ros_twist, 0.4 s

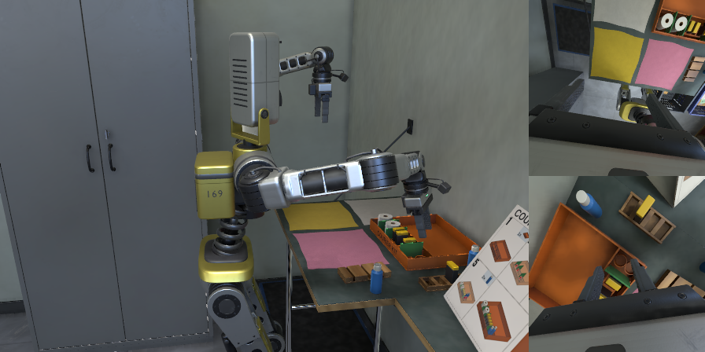R 541 -142 117, 24 -11 -97, -62 -78 -6, 49. L 310 258 388, 0 0 -100, 0 -100 0, 110. Base. Camera -30 -1273 674, 8 95 -31, 100 -9 -1

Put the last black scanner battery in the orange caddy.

right_twist: {linear: {x: 0.017, y: -0.088, z: 0.004}, angular: {x: -0.09, y: -0.10, z: 0.62}}
right_gripper: {position: 0.049}
left_twist: {linear: {x: 0.000, y: 0.000, z: 0.000}, angular: {x: 0.00, y: 0.00, z: 0.00}}
left_gripper: {position: 0.110}
cmd_vel: {linear: {x: 0.000, y: 0.000}, angular: {z: 0.000}}
